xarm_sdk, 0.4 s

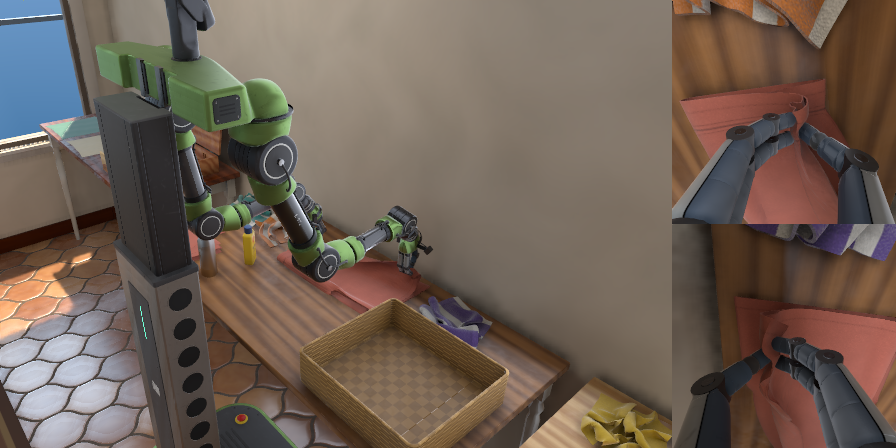R 647 -191 878, -1 0 -100, -97 -23 1, 0, tips 0 -20 143, 12 -4 143, -12 -5 144. L 546 201 852, 0 0 -100, 97 -23 0, 0, tips 0 22 144, 12 4 144, -12 5 144. Base. Camera -561 -1217 1920, 57 66 -48, 76 -65 1
right.set_servo_cartesian([647.3, -190.8, 877.5, 179.5, 0.2, -76.7])
right.set_gripper_position(0)
right.move_thumb(0.0, -20.3, 143.1)
right.move_index(11.5, -4.4, 143.4)
right.move_middle(-11.5, -4.8, 143.9)
left.set_servo_cartesian([546.2, 201.1, 851.9, -179.8, 0.1, 76.9])
left.set_gripper_position(2)
left.move_thumb(0.0, 22.3, 143.6)
left.move_index(11.5, 4.5, 144.4)
left.move_middle(-11.5, 5.3, 143.8)
base.move(0.0, 0.0, 0.0)

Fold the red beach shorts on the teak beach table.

right.set_servo_cartesian([669.0, -190.6, 835.1, 180.2, 0.2, -78.8])
right.move_thumb(0.0, -2.5, 136.0)
right.move_index(11.5, -16.3, 136.4)
right.move_middle(-11.5, -17.4, 136.4)
left.set_servo_cartesian([555.6, 201.5, 833.4, -180.2, 0.1, 79.7])
left.set_gripper_position(0)
left.move_thumb(0.0, 2.6, 136.4)
left.move_index(11.5, 18.3, 136.8)
left.move_middle(-11.5, 18.1, 136.0)
base.move(0.2, 0.0, 0.0)
